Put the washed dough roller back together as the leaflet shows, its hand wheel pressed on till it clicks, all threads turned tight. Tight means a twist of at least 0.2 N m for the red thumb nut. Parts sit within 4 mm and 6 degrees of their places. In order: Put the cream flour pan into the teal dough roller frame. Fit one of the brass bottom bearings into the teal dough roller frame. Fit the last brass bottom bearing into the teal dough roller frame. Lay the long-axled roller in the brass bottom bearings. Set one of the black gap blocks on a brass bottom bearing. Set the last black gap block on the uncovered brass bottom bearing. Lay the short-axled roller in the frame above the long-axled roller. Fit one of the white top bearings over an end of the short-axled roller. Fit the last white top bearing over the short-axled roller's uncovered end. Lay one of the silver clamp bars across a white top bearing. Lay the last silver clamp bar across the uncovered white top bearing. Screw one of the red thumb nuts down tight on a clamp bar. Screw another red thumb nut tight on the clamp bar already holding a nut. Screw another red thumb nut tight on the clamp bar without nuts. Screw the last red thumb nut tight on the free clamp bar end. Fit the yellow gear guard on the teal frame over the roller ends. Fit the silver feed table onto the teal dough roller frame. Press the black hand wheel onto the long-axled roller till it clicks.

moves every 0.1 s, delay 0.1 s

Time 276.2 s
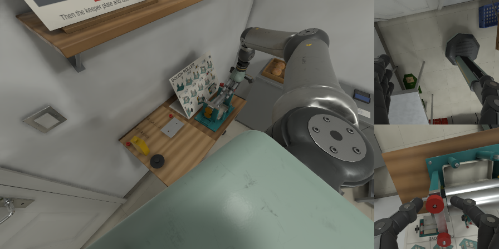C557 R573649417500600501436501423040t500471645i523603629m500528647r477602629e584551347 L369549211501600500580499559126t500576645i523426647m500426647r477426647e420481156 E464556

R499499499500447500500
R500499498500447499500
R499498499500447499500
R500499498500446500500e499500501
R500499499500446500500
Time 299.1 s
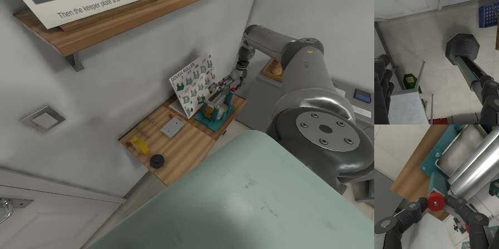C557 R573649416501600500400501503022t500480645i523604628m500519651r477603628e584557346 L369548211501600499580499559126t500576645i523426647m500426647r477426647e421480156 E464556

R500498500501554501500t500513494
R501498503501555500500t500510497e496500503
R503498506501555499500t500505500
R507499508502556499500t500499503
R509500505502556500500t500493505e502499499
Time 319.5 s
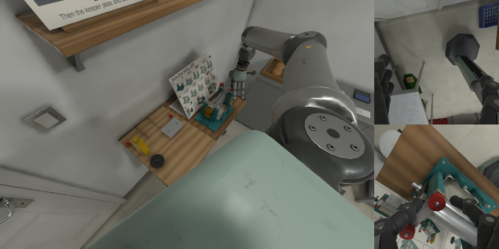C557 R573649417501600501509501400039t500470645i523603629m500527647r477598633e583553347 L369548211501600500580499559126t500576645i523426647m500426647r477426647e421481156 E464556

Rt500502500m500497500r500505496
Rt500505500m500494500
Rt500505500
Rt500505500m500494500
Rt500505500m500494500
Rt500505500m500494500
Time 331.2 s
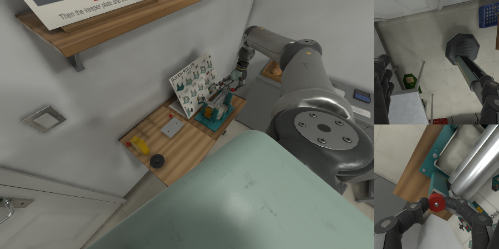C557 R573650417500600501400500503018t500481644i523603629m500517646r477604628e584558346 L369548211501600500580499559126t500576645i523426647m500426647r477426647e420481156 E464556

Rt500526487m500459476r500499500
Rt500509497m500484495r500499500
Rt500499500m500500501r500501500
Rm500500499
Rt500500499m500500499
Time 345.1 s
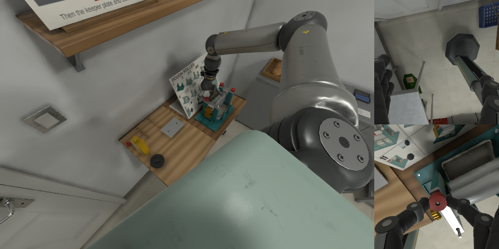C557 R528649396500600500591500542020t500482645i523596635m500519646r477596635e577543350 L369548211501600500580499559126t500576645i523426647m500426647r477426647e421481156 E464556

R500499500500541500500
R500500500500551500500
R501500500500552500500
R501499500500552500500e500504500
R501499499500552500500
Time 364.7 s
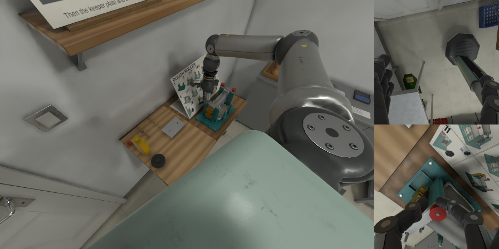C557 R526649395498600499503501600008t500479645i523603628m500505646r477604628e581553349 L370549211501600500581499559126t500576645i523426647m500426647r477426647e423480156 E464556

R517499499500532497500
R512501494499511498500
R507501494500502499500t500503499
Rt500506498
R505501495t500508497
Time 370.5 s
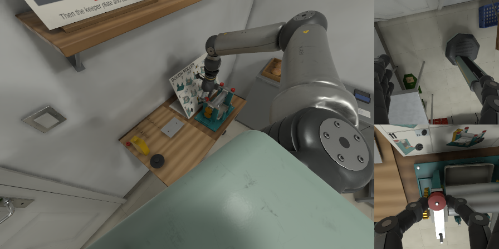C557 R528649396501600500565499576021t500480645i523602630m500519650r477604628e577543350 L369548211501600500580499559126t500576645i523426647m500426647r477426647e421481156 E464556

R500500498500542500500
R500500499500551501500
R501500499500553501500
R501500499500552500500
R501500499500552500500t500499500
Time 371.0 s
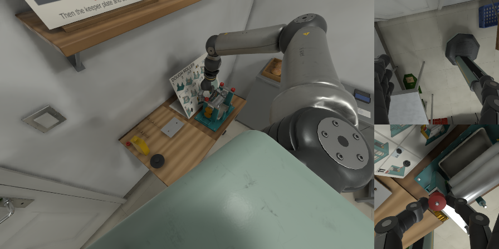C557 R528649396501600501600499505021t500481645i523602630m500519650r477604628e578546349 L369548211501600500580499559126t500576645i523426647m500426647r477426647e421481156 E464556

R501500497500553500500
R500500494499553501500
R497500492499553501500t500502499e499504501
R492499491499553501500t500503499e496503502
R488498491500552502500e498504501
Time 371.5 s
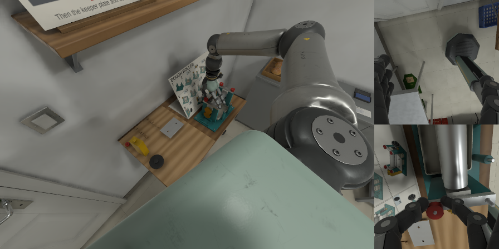C557 R530649396502600501565499424015t500479645i523602630m500512648r477604628e578548348 L369548211501600499580500559126t500576645i523426647m500426647r477426647e420481155 E464556

R488498494500552501500t500501500
R489499498501553502500
R490499501501552502500t500502500
R490499503501552502500t500503500
R491499504501552502500t500504500
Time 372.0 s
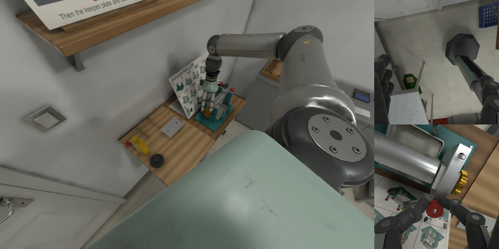C556 R530649395502600499472500404012t500480645i523602630m500510648r477604628e579551350 L368548211501600500581499559126t500576645i523426647m500426647r477426647e419481157 E464556

R492500505502552501500t500504499
R493499506502552501500e498501502
R494499507502552501500
R496499508502553501500
R498500508502553501500
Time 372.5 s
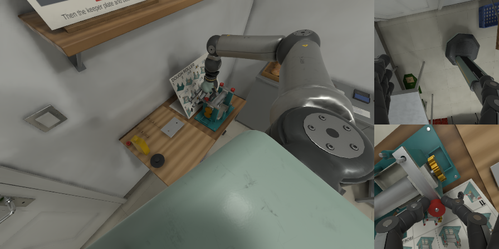C556 R529649394501600499404501471015t500481645i523602630m500514649r477604628e580553350 L369549212501600500580499559126t500576645i523426647m500426647r477426647e420481158 E464556

R500500507501553500500e498497500
R502500506501553500500t500500499e498497501
R503500505502553500500t500501499
R505500504501553500500t500502498e500501501
R506500503500553500500t500505497e499495500
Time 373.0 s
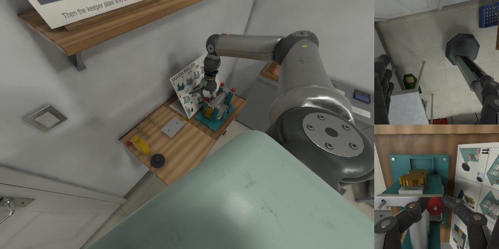C556 R528649395500600500424500565018t500478645i523602630m500514649r477604628e580554349 L369548211501600500581499559126t500576645i523426647m500426647r477426647e421481157 E464556

R507500501501553499500t500507497e499499501
R507500500501553499500t500509497e501503499
R507500499500553500500e500503501
R507500498500548500500
R507500497500531499500
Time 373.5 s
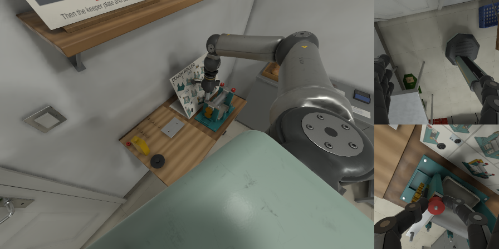C557 R528649396500600500513500599018t500480644i523602630m500515650r477604628e581554348 L369549211501600500580499559126t500576645i523426647m500426647r477426647e422481156 E464556

R507500497499511499500
hold
R506500496t500500501
Rm500492498
R506500496500499499500i500501499m500497499
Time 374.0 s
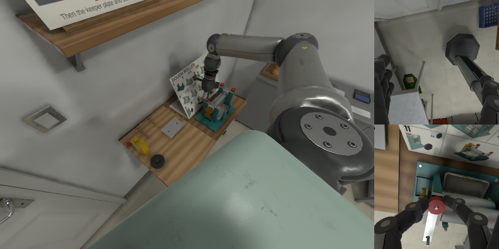C557 R528649396500600501540500592018t500480644i523602630m500516650r477604628e581555348 L369549211501600500580499559126t500576645i523426647m500426647r477426647e422481155 E464556

R506500496500497499500t500501499i500501500m500501500
R505500496499493499500t500501499
R504499497499487499500t500500499
R502499499500472499500t500500499i500500501m500499499
R501500499500457500500t500498499i500501500m500501499
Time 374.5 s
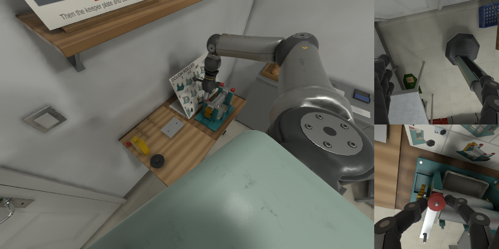C557 R528649395501600500530500595024t500478645i523601630m500520650r477604628e580555348 L369548211501600500580499559126t500576645i523426647m500426647r477426647e421481156 E464556

R500499499499450500500t500493500m500504498
R500499499500448500500t500489500m500510496r500499501e497495503
R500499498500448500500t500489501m500510497
R500499498500449500500t500493500m500506498
R501499498500449500500t500497500m500502500e498493502
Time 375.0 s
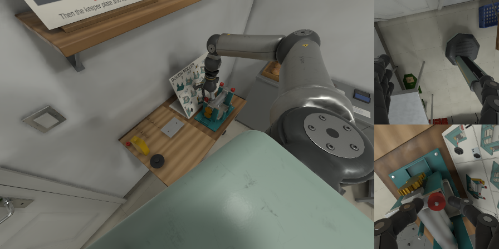C557 R528649395501600500435500576042t500468645i523602630m500528647r477603629e580552349 L369548211501600500581499559126t500576645i523426647m500426647r477426647e421481156 E464556

R500499499500449500500t500501500m500499500
R500499500500449500500
R501499499500449499500t500503500
R500499499500449500500
R500499498500449500500t500503500
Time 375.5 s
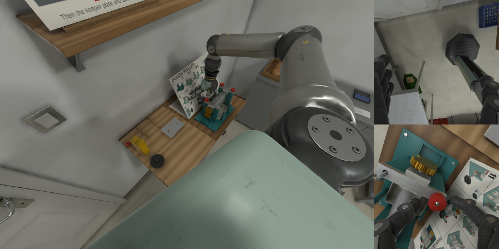C557 R529649396501600500401501490042t500469645i523602630m500528646r477603629e579550349 L369549211501600500580499559126t500576645i523426647m500426647r477426647e421481156 E464556

R500499498500449500500t500502500e497494501
R500499499500449500500
R501499499500449500500
R501500499500449500500
R500500499500449500500e494492502
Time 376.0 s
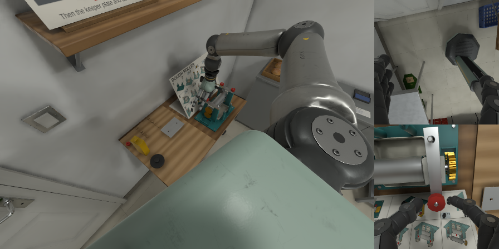C557 R529649395500600500453500412040t500471645i523602630m500528646r477603629e579548349 L369548211501600500580499559126t500576645i523426647m500426647r477426647e421481156 E464556

R500499499500449500500
R500499498500449500500
R500499498500448500500
R500499499500449500500
R500499499500449500500
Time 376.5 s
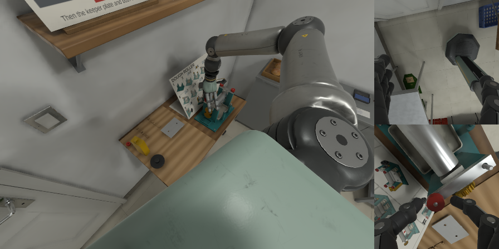C557 R529650395501600500538500408040t500471645i523602630m500528646r477603629e578546350 L369549211501600500580499559126t500576645i523426647m500426647r477426647e420481156 E464556

R501499499500449500500
R501499499500449500500e501504500
R501499499500449500500
R501499498500449500500
R500499499500449500500e498500501
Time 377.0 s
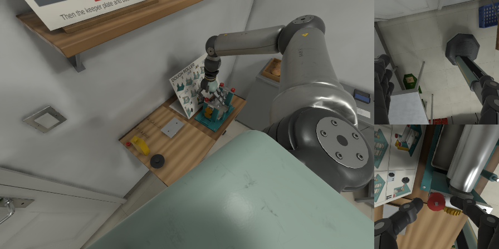C557 R529649396501600500599499489039t500471645i523602630m500528646r477603629e577544350 L369549211501600500581499559126t500576645i523426647m500426647r477426647e421481156 E464556

R500499499500449500500
R500499499500449501500
R500499499500452501500
R501499498500470500500
hold
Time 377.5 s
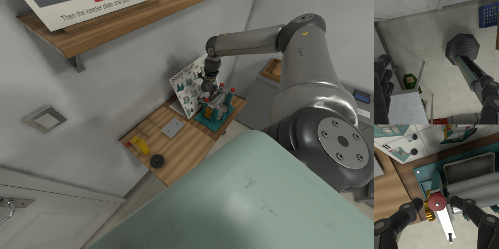C557 R528650396500600500573500568039t500471645i523602630m500528646r477603629e577544350 L369549211501600500580499559126t500576645i523426647m500426647r477426647e420481156 E464556

R500499499
R500499499500500500500
hold
Rt500502500m500499500
Rt500505500m500495500
hold
Rt500505500m500496500
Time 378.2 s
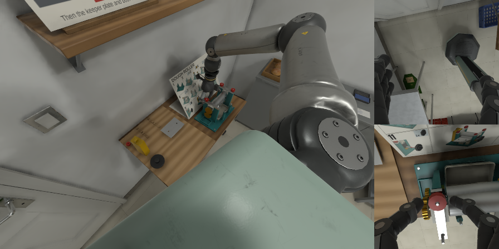C557 R528650395501600500566500575037t500472645i523602630m500526646r477603629e577544350 L369549211501600500580499559126t500576645i523426647m500426647r477426647e420481156 E464556

Rt500505500m500496500
Rt500505500m500496500
Rt500505500m500496500
Rt500505500m500496500
Rt500505500m500501500
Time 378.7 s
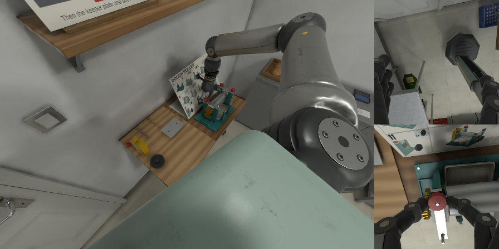C557 R528650395501600500567500575024t500479645i523602630m500521647r477603629e577544350 L369549211501600500580499559126t500576645i523426647m500426647r477426647e420481156 E464556

Rt500506498m500490497r500499501
Rt500519491i500496503m500469485r500495504
Rt500530483i500494505m500454470r500494505
Rt500533480i500494505m500451465r500494505
Rt500533480i500494505r500494505
Ri500494505m500452466r500494505
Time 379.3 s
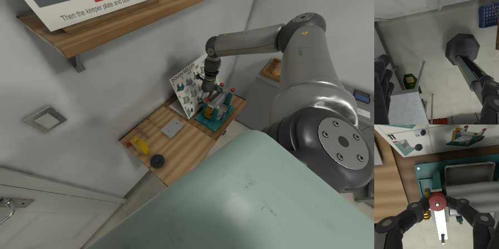C557 R528650395501600500567500575018t500483644i523597634m500518646r477597634e577544350 L369549211501600500580499559126t500576645i523426647m500426647r477426647e420481156 E464556

Ri500493505r500493505
Ri500493504r500493504
Ri500496502r500496503
Ri500496503r500495503
Ri500493504r500494503
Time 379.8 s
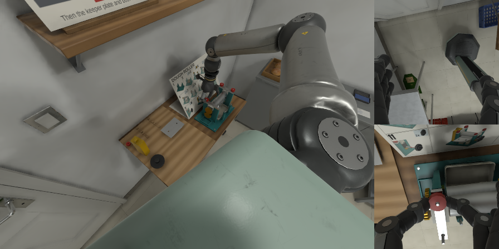C557 R528650395501600500567499575018t500483644i523588640m500518646r477589640e577544350 L369549211501600500580499559126t500576645i523426647m500426647r477426647e421481156 E464556

Ri500495503r500498501
Ri500499500r500498501
Ri500499500r500497502
R501498499
Ri500497501r500498501
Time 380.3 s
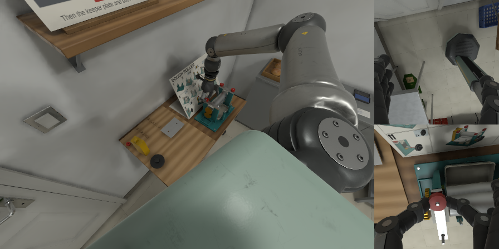C557 R528650395501600500567499575018t500483644i523583643m500518646r477583643e577544350 L369549211501600500580499559126t500576645i523426647m500426647r477426647e421481156 E464556

Ri500497501
Ri500497501
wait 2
Ri500513493r500513492
Ri500520488r500518488
Ri500520487r500517488
Ri500515489r500512490
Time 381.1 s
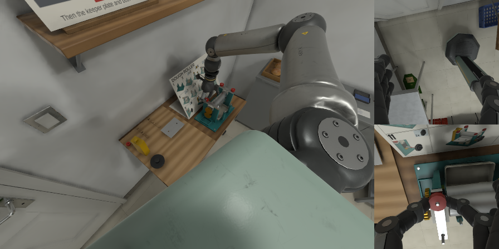C557 R529650395501600500567499575018t500483644i523589639m500518646r477591638e577544350 L369549211501600500580499559126t500576645i523426647m500426647r477426647e421481156 E464556

hold
hold
hold
hold
hold
R501498500500522500500
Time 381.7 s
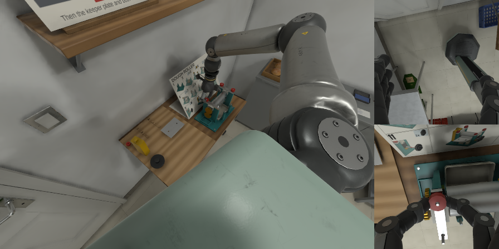C557 R529650395501600500567499575018t500483644i523603628m500518646r477603628e577544350 L369549211501600500580499559126t500576645i523426647m500426647r477426647e421481156 E464556

R501498500500544500500
R501498500500551500500
R502497500501552500500
R502497499501551500500
R502498499500552500500
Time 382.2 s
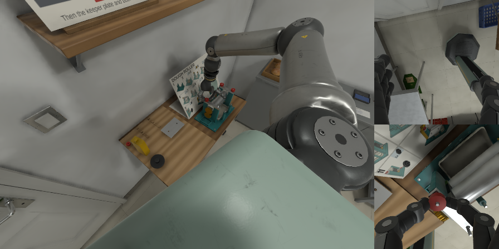C557 R528650395501600500600499504018t500483644i523603628m500518646r477603628e579548349 L369549211501600500580499559126t500576645i523426647m500426647r477426647e421481156 E464556

R502497499500553500500e498503500
R502497499500552500500
R502497499500552500500
R502497499501552500500
R502497498501552500500
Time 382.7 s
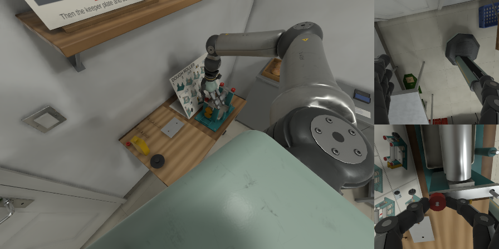C557 R528649395501600500566499425018t500483644i523603628m500518646r477603628e579549349 L369548211501600500580499559126t500576645i523426647m500426647r477426647e421481156 E464556

R502497498500553500500e499501500
R502497498500552500500
R502497498500548500500
R502497498500530500500
R502497498500512500500
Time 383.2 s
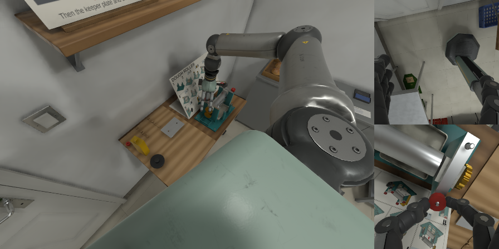C557 R528649395501600500477500403018t500483644i523603628m500518646r477603628e580551349 L369548211501600499580499559126t500576645i523426647m500426647r477426647e421481156 E464556

hold
hold
R501497498501512500500
R501497498501524500500
R502497498500528500500
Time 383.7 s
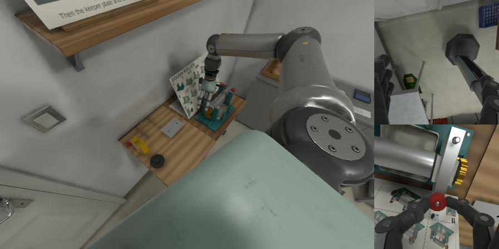C557 R529649395501600500461500408018t500483644i523603628m500518646r477603628e580551348 L369548211501600499580499559126t500576645i523426647m500426647r477426647e421481156 E464556

R501496498500528500500
R501496498500528500500
R501497498500528500500
R501497498501528500500
R501496498501527500500e499497501
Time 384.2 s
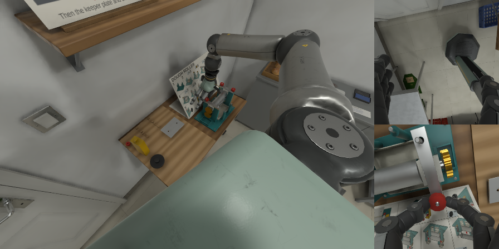C557 R529649395500600500421500439018t500483644i523603628m500518646r477603628e580553348 L369548211501600499580499559126t500576645i523426647m500426647r477426647e421481156 E464556

R501496498500517500500e498497501
R500497498500506500500
hold
hold
R500496499501512500500
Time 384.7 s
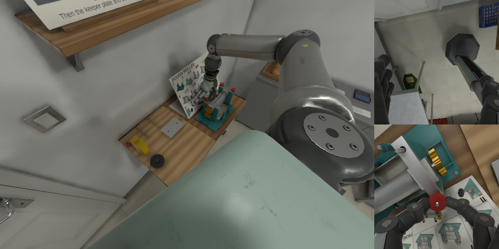C557 R529649395500600500408500460018t500483644i523603628m500518646r477603628e580553348 L369548211501600499580499559126t500576645i523426647m500426647r477426647e421481156 E464556

R500496499501523500500
R500497499500526500500
R500497499500524500500e497496501
R500497498500515500500
R500497499501506500500
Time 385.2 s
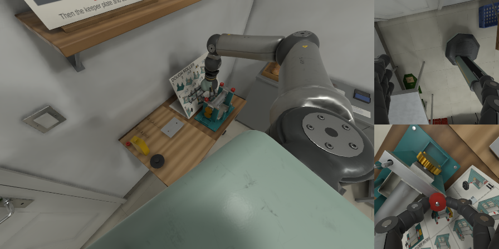C557 R529650395501600500400500493018t500483644i523603628m500518646r477603628e580553348 L369548211501600500580499559126t500576645i523426647m500426647r477426647e421481156 E464556

hold
R500497498500502500500
hold
Rt500526486m500461477
Rt500509497m500485495
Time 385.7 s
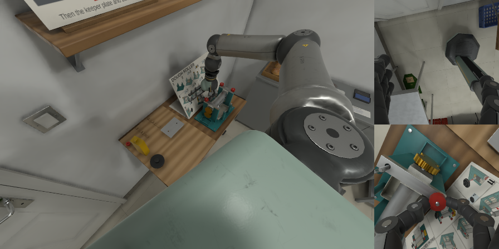C557 R529650395500600500400500497018t500483644i523603628m500518646r477603628e580553348 L369548211501600499580499559126t500576645i523426647m500426647r477426647e421481156 E464556

Rt500499500m500500501
R500497499m500501500
hold
Rt500500499m500500499
Rt500498499m500501499
Rt500493500m500506500
